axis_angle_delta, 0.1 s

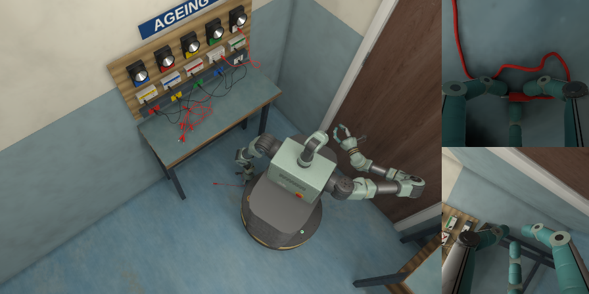R 449 -63 707, 61 79 0, 0 0 -100, 21, tips 0 -19 147, 16 9 147, -16 9 147. L 114 333 1, 0 0 -100, 46 89 0, 26, tips 0 21 132, 19 -11 133, -18 -11 132. Base. Camera -677 -53 2298, 35 28 -89, 57 -82 -3

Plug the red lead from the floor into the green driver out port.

right position: 0.0 0.0 0.0; thumb: 0.0 0.1 -0.1; index: 0.0 0.1 0.0; middle: 0.0 0.0 -0.1
left position: 0.0 0.0 -0.2; rotation: 0.47 -0.20 0.86 0.1; gripper: 1.8; thumb: 0.0 -0.4 0.0; index: -0.4 0.2 0.0; middle: 0.4 0.2 0.0
base: 0.0 0.0 0.0
